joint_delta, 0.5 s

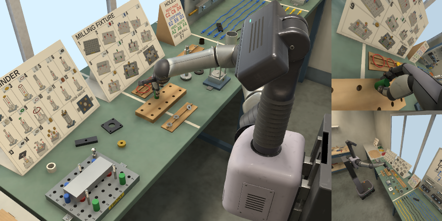R joints 122 72 38 88 -119 -62 88, 507 -477 887, 0 0 -100, 50 -87 0, 11, tips 12 28 104, 21 51 105, 5 52 105, -8 34 51. Torso joints 754. Base. Camera 54 645 1819, 26 -72 -65, -94 -34 -1

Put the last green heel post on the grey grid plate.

R515505502505504486490489t502511497i498493497m500494498r500501497
